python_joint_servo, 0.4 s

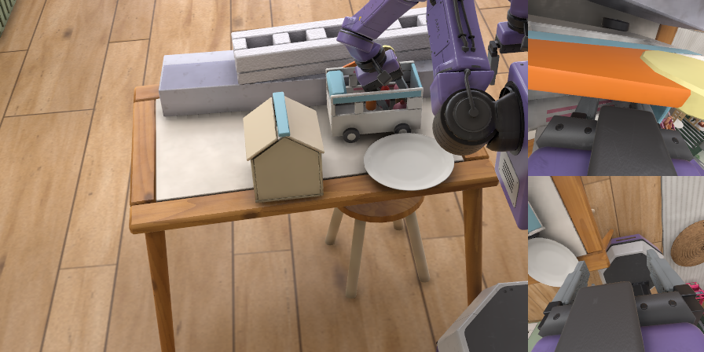R joints 117 11 71 97 89 89 -127, 422 43 677, 0 0 -100, 0 -100 0, 94. L joints 128 -2 -22 94 73 -69 -33, 515 283 569, 0 -44 -90, 0 -90 44, 47. Torso joints 421. Camera -974 560 1655, 76 3 -65, -4 -100 -8
right.servo_j([2.044, 0.185, 1.246, 1.698, 1.560, 1.557, -2.224])
right.gripper.move(0.094)
left.servo_j([2.238, -0.041, -0.391, 1.644, 1.275, -1.206, -0.580])
left.gripper.move(0.047)
torso.move(0.421)

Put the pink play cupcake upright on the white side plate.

left.servo_j([2.208, -0.043, -0.369, 1.644, 1.283, -1.165, -0.604])
